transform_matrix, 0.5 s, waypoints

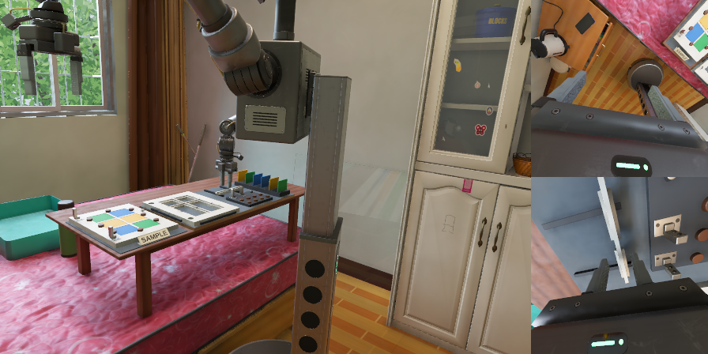R 443 -524 850, 0 1 -100, -93 38 0, 39. L 421 507 1311, 0 0 -100, 0 -100 0, 110. Base. Camera -243 1154 1337, 27 -93 -24, -96 -29 5
right matrix: -0.375 -0.927 0.000 0.443 -0.927 0.375 0.008 -0.524 -0.008 0.003 -1.000 0.850; gripper: 0.039
left matrix: 1.000 0.000 -0.001 0.421 0.000 -1.000 0.000 0.507 -0.001 0.000 -1.000 1.311; gripper: 0.110
base: 0.000 0.000 0.000

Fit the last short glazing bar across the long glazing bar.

right matrix: -0.377 -0.926 0.000 0.443 -0.926 0.377 0.007 -0.522 -0.006 0.003 -1.000 0.820
left matrix: 1.000 0.000 0.000 0.420 0.000 -1.000 0.000 0.506 0.000 0.000 -1.000 1.311
